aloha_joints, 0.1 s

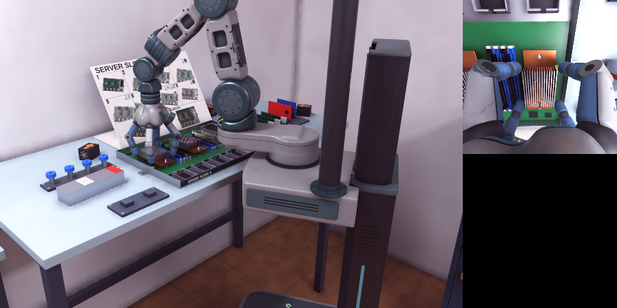R joints -3 3 4 135 -1 40 -19, 496 11 44, 1 1 -100, 94 33 1, 93, tips 0 -56 157, 56 0 157, 0 55 157, -56 0 157. Torso joints 581. Base. Camera -149 1161 584, 30 -87 -39, -95 -32 0
[-0.049, 0.049, 0.077, 2.364, -0.010, 0.694, -0.330, 0.58, 0.000, -0.056, 0.157, 0.056, 0.000, 0.157, 0.000, 0.055, 0.157, -0.056, 0.000, 0.157, 0.581, 0.000, 0.000, 0.000]

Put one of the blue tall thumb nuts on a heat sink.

[-0.049, 0.049, 0.071, 2.362, -0.010, 0.702, -0.329, 0.59, 0.000, -0.056, 0.158, 0.057, 0.000, 0.157, 0.000, 0.057, 0.157, -0.057, 0.000, 0.157, 0.581, 0.000, 0.000, 0.000]
